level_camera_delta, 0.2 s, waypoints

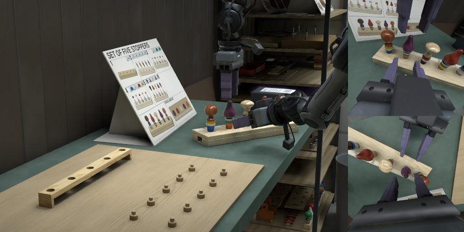R 160 299 1534, 0 100 0, -43 0 -90, 44. L 196 376 1487, -58 36 73, 78 0 62, 43. Base. Camera 439, 0 23 97, 100 1 0

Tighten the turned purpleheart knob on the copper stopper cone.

R500506501500500500500 B500500500
